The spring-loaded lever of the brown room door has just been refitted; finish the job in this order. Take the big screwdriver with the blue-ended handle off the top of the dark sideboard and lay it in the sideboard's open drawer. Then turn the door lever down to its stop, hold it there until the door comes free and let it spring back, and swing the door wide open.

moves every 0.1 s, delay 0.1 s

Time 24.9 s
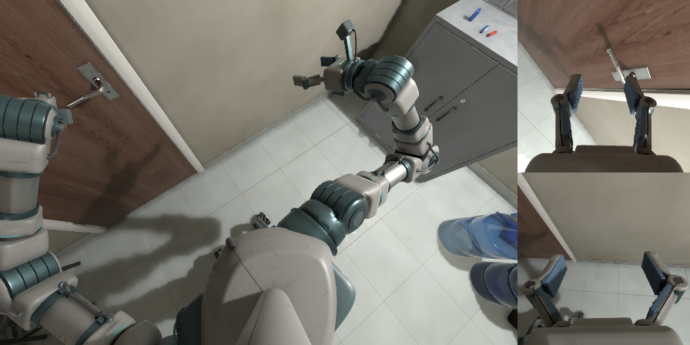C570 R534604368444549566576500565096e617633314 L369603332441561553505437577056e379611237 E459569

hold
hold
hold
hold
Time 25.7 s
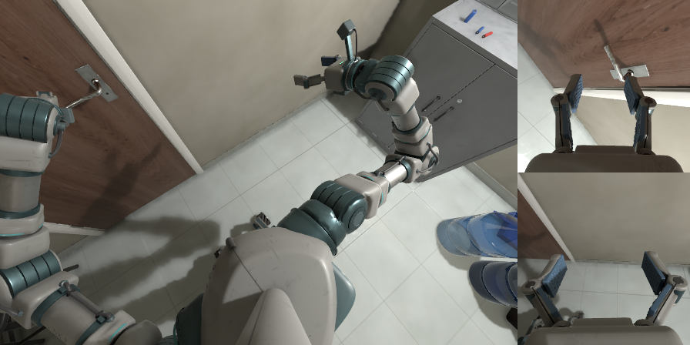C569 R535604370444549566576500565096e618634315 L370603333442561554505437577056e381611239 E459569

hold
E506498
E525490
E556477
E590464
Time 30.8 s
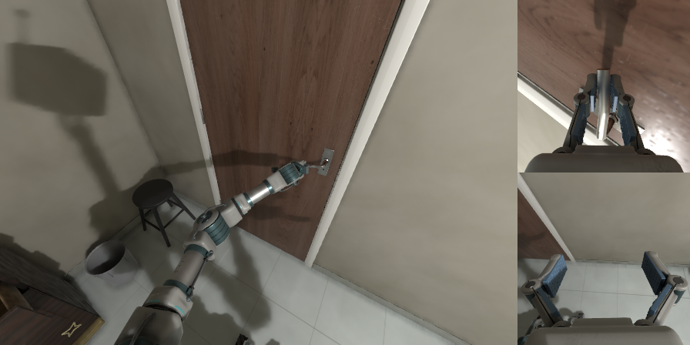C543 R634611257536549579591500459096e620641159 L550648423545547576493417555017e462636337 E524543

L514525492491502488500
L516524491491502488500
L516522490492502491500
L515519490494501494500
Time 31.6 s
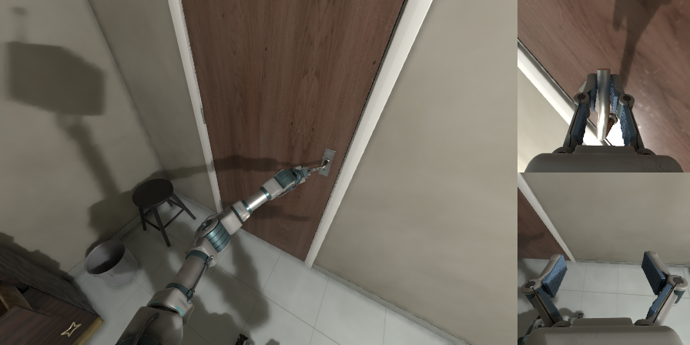C543 R634610257536549579591500459096e622641159 L555654421558543569470432567017e464645334 E524543

L511517488499504503500
L509518482499505503500
L505518477498506504500e486509500
L503518475498506504500e484508500
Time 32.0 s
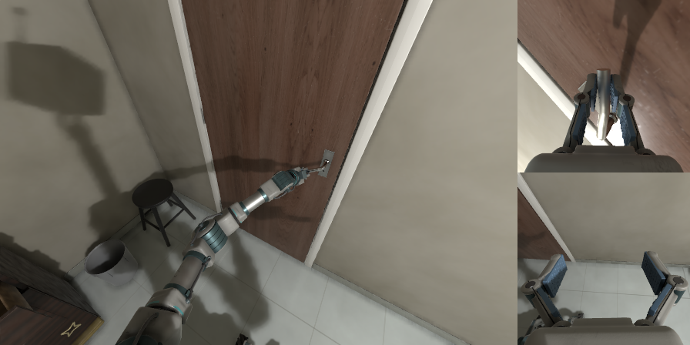C543 R635610256536549579591500459096e622641158 L553654418560542568472432568017e459647334 E524543

L503518474498506504500
L503518475498506504500
L503518475498507504500
L503518476499507505500
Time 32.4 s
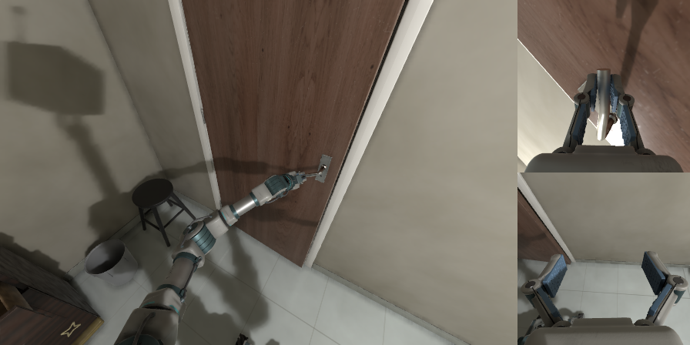C543 R635610256536549579591500459096e622641158 L548654411564542565475432569017e449650334 E524543

L503515481501506509500
L502511488504504513500
L501505494507503516500
L498499498509503517500
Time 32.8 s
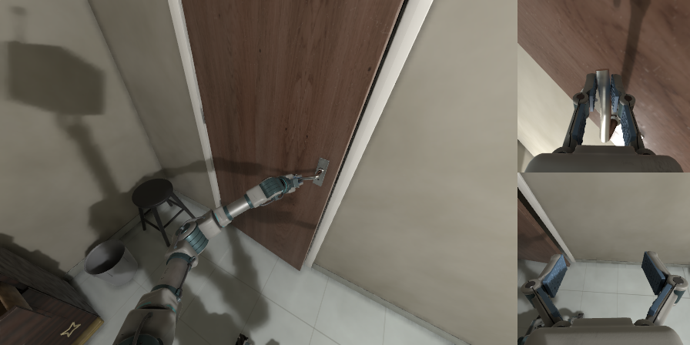C543 R635610256536549579591500459096e621641158 L544654407560545565485426565019e444649334 E524543

L496494499510503518500
L495491499510502518500e500483505
L495489499511502517500e500483505
L496488499511502516500e502485504
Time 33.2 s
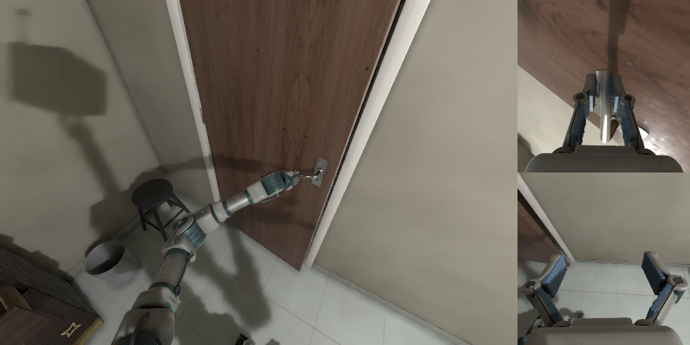C543 R634610256536549579591500459096e620641158 L539648409550548572504416554018e442642337 E524543

L497487499511502516500e504486504
L498486499510502516516e504486503
L498487499509502514500e505487503
L499489499507502510500
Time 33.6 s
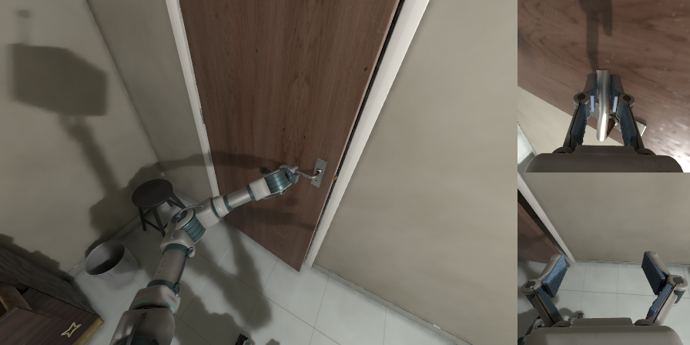C543 R634610256536549579591500459096e620641158 L537641409542547577521412543020e442637338 E524543

L498493499504501506500
L498495499
hold
hold
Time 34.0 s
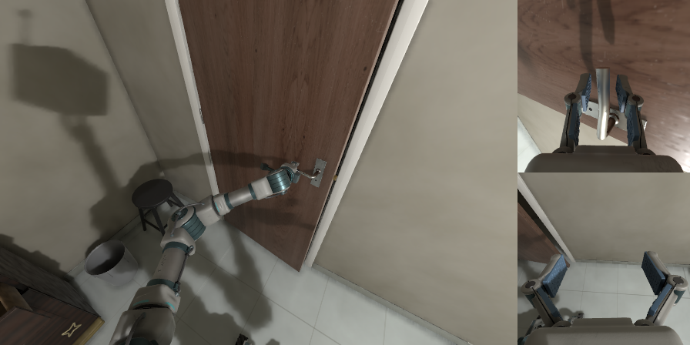C543 R633611256536549579591500459096e619641158 L536639408539547579528412538034e442634338 E524543

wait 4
L499500499
hold
hold
hold
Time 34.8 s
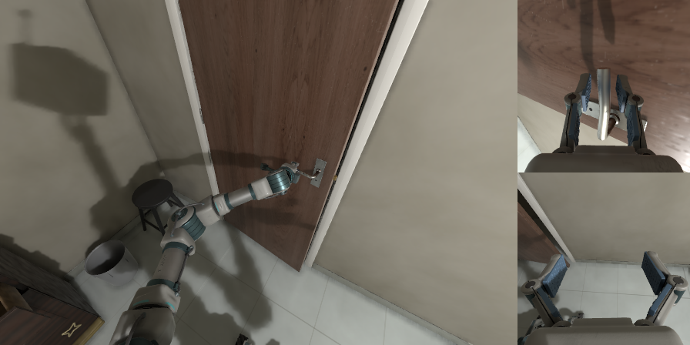C543 R633611256536549579591500459096e619641158 L536639408539547579528412538034e442634338 E524543

L498499499500500500466
hold
hold
L499499500
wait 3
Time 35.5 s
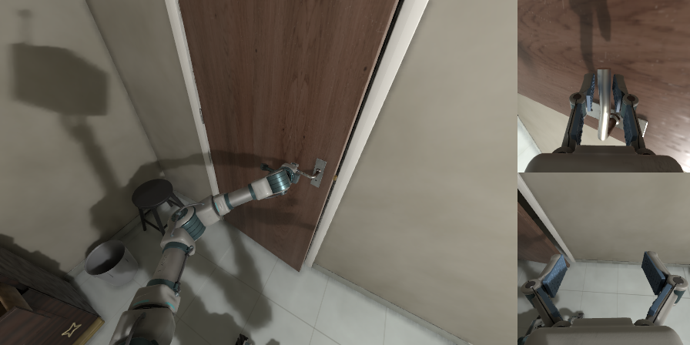C543 R633611256536549579591500459096e619641158 L536639408539547579528412538017e442634338 E524543

hold
L494499494501502500500
L485499484501504500500
L474500473501507501500
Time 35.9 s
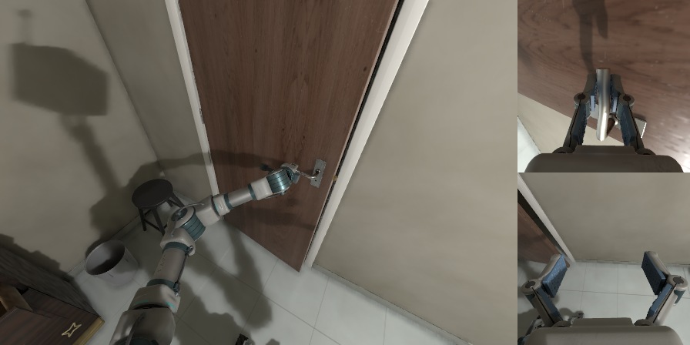C543 R633611256536549579591500459096e619641158 L535639408540547579527412539016e441634338 E524543

L465500465501510501500e451503492
L460500462501511501500e446500488
L459500463501511501500e447497484
L459500466502510502500
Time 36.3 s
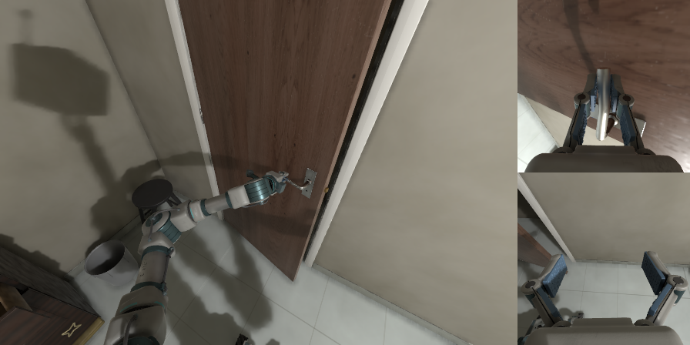C543 R633610256536549579591500459096e619641158 L522639394549547573531412535016e420635334 E524543

L458500468502510502500
L457500469501511502500
L455500469501511502500
L454500471502511501500
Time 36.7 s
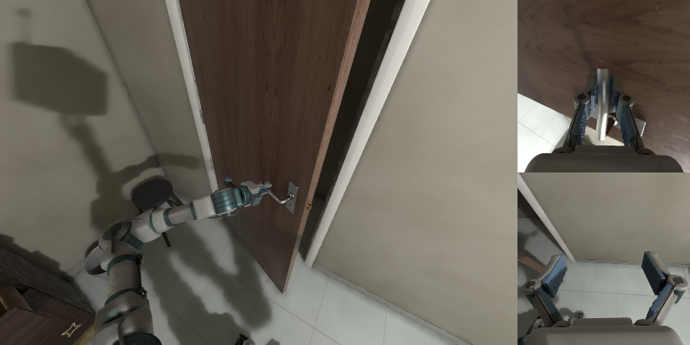C543 R634611256536549579591500459096e620641158 L504639380560547565536412530016e396633322 E524543

L453500472502510501500
L452501474503510500500
L452501475504511498500
L457501479504510497500
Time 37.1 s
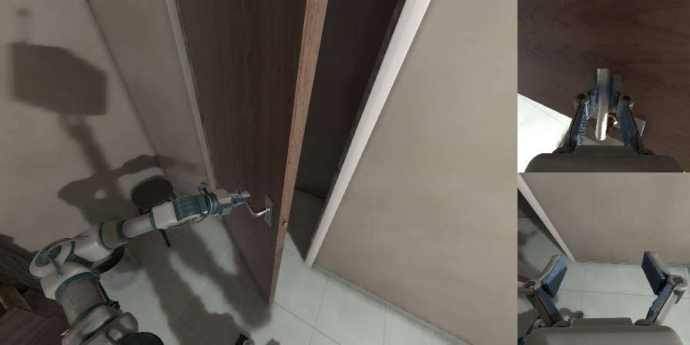C543 R634610256536549579591500459096e620641158 L483639368570545556538411524016e374623301 E524543

L465500484504508497500e482480459
L472500487504506497500e488490467
L472500489504506497500e490500470
L468500488504507496500
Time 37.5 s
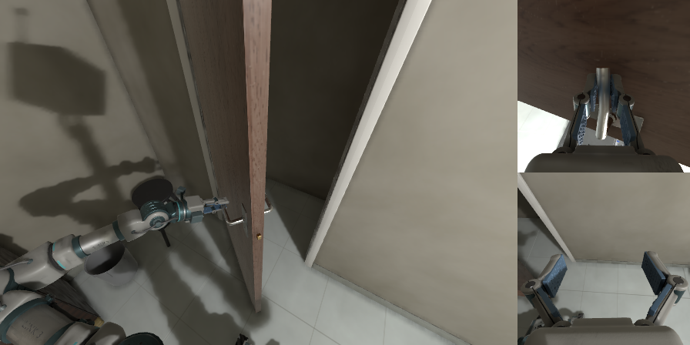C543 R634610256536549579591500459096e621641158 L466639361579538549534407516017e365613280 E524543

L463500488504507494500
L458499488504508493500
L453499488504510492500
L449498489505511491500
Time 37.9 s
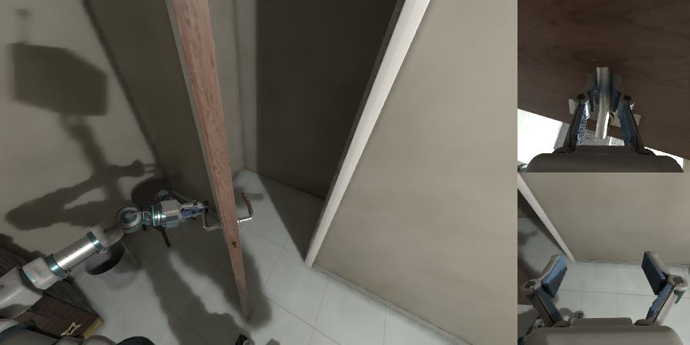C543 R634610256536549579591500459096e620641158 L446639357588527540526404509017e360621263 E524543

L448498491505510490500e499519488
L448498494504510490500e500515497
Re501500502 L448498496504510491500e501511506
L448497498503510492500e502505514
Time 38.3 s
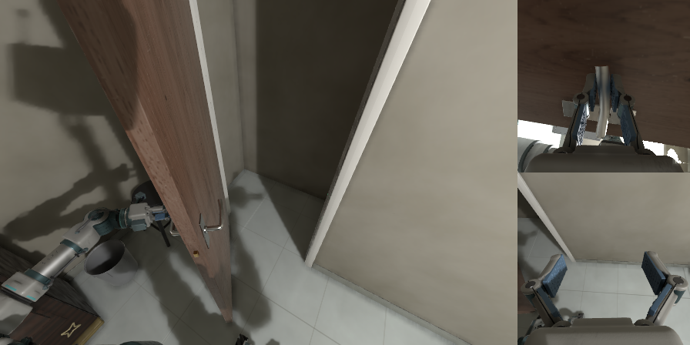C543 R634610256536549579591500459096e621641158 L423638354596512526512401504018e360626260 E524543

L448497500503510492500e503501523
L453497501503509493500e504499528
L462497502503507495500e505499525
L477497501503505497500
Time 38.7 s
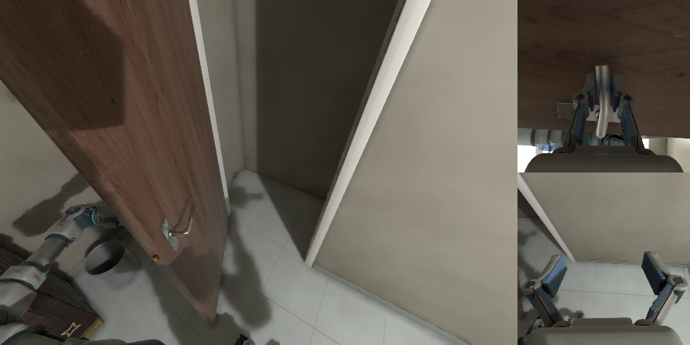C543 R634610256536549579591500459096e621641158 L403639355599503514502400502018e362627268 E524543

L493497499
hold
hold
hold
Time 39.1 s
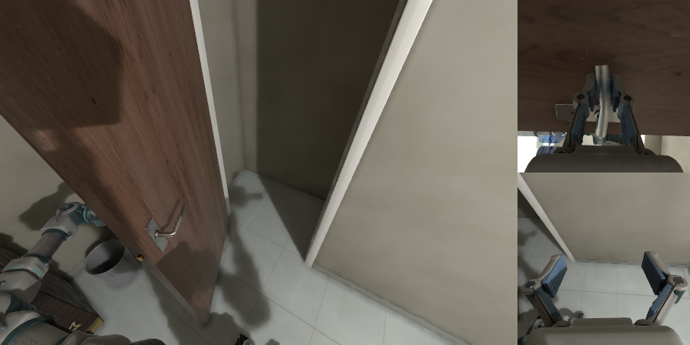C543 R634610256536549579591500459096e621641158 L397639355599501510500400502018e363626273 E524543

B499501499
B496505497
B491512493
L498497498 B486519489
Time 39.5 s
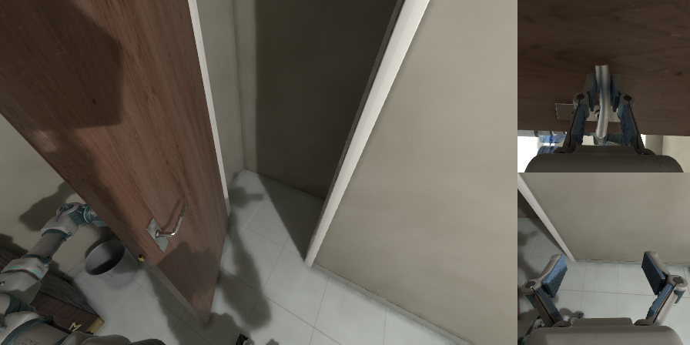C543 R634611256536549579591500459096e618641158 L396639355599501510501400502018e360626273 E524543

B481525485
B477530483
B473535480
B470539476
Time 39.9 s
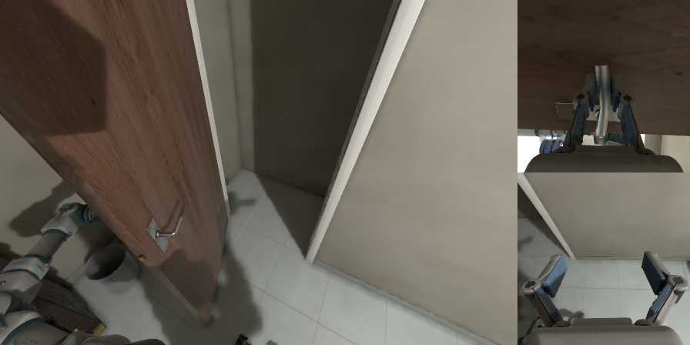C543 R633611256536549579591500459096e616641157 L395639356600501510501400502018e359626274 E524543

B467544473
B464548471
B462550470
B460553468
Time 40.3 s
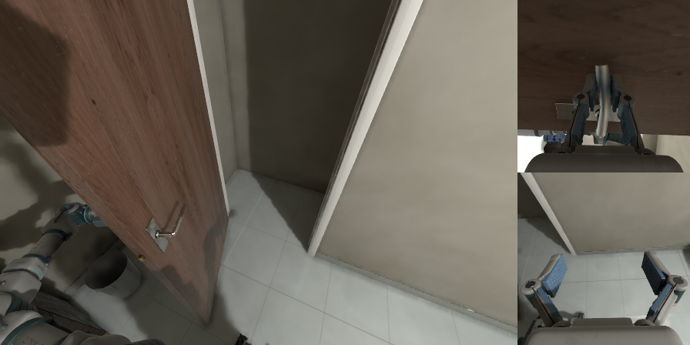C543 R633611256536549579591500459096e620641159 L396639355600501510501400502018e361626274 E524543

B459555467
B458557466
B457558466
B458557467
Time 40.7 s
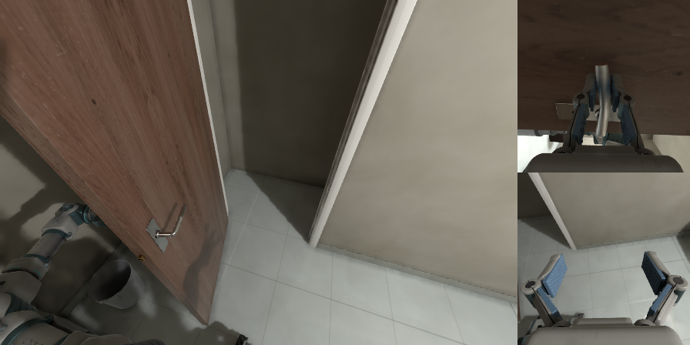C543 R634611257536549579591500459096e615641156 L396639355600501510501400502018e358626274 E524543

B459555467
B460553468
B461552469
B464549471
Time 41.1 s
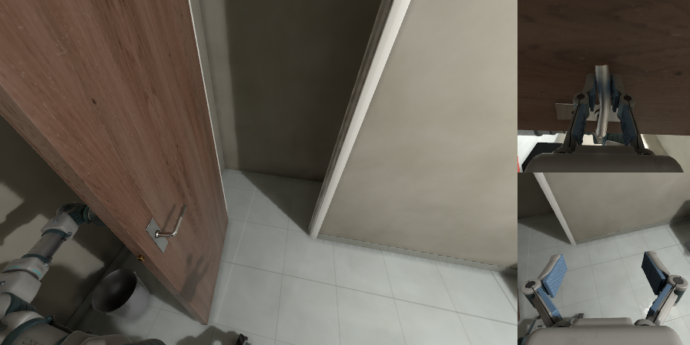C543 R634610257536549579591500459096e621641159 L396639355600501510500400502018e363626273 E524543

B467544473
B469540475
B473536478
B477531482
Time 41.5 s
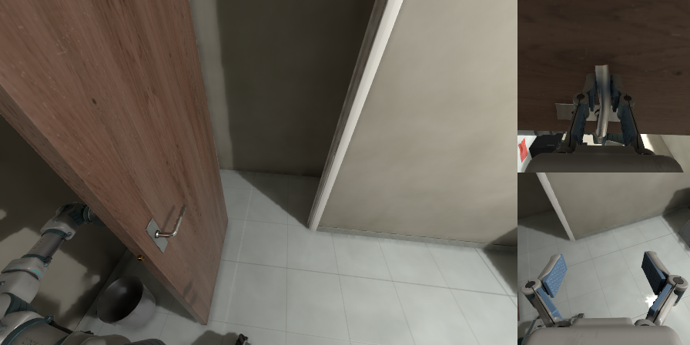C543 R635610257536549579591500459096e619641157 L397639355600500510500400502018e362626274 E524543

B481524485
B485519488
B490513492
B495507496
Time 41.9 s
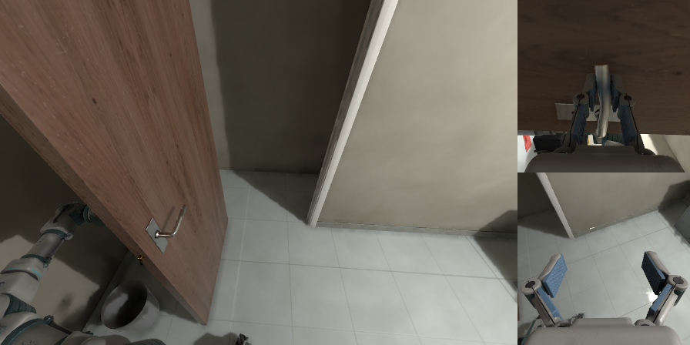C543 R635610256536549579591500459096e623642159 L397639355600500510500400502018e364626273 E524543

hold
hold
hold
hold
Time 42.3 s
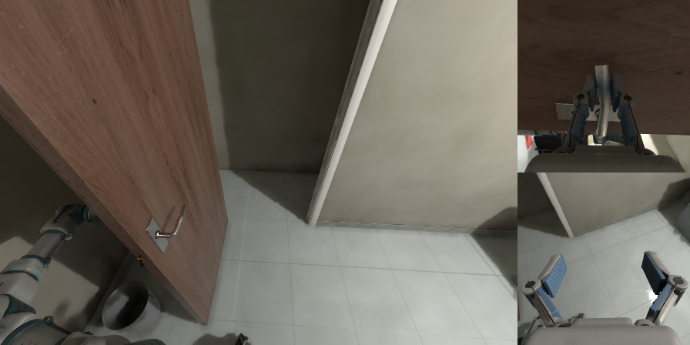C543 R635610256536549579591500459096e622642158 L397639355600501509500400502018e364626273 E524543

L501497502502500499500
hold
hold
hold
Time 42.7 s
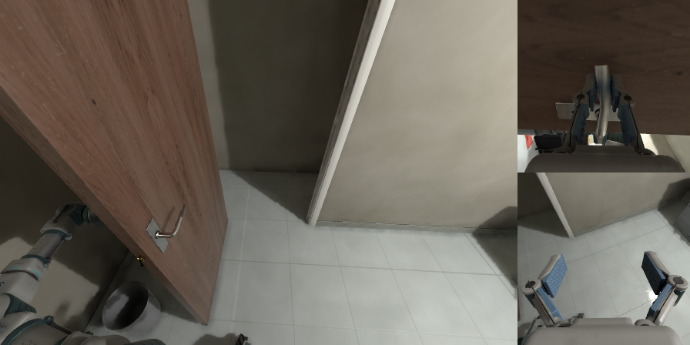C543 R634610257536549579591500459096e621641159 L396639355600501509501400502018e363626273 E524543

hold
hold
L501498499500500500538
hold
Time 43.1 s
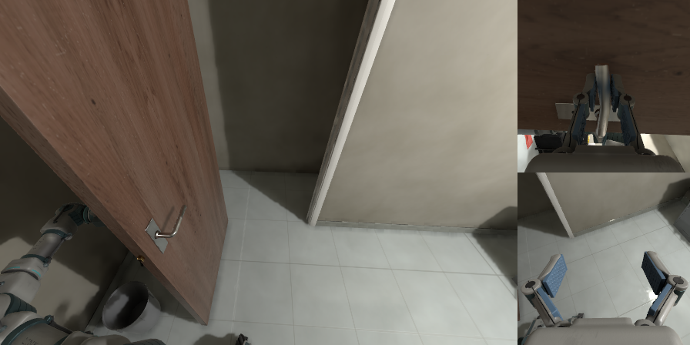C543 R634610257536549579591500459096e621641159 L396639355600501509501400502019e363626273 E524543

hold
hold
L500499498
hold
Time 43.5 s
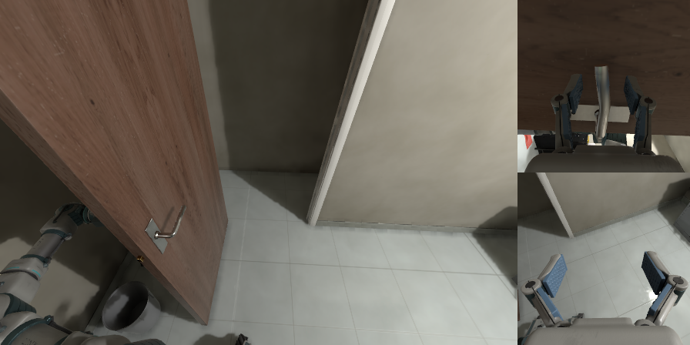C543 R634610257536549579591500459096e621641159 L396638355600501509501400502056e362626273 E524543

L494499499
L482498500
L474498498500498500500
L472498493500494500500
